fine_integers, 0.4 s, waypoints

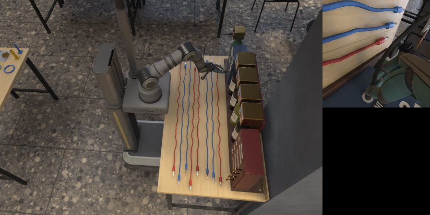R 536 307 68, 87 -14 -48, 1 96 -27, 5, tips 12 32 104, 18 47 105, 3 51 105. Base. Camera 271 -875 1476, -9 52 -85, 100 8 -5
53596,30736,6832,-1561,20762,-2916,461,1238,3162,10367,1759,4711,10544,250,5057,10464,0,0,0

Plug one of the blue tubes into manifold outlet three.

53390,30826,6869,-1563,20776,-2910,2497,1251,1977,10414,1779,5799,10463,356,5775,10490,-16,-2,2
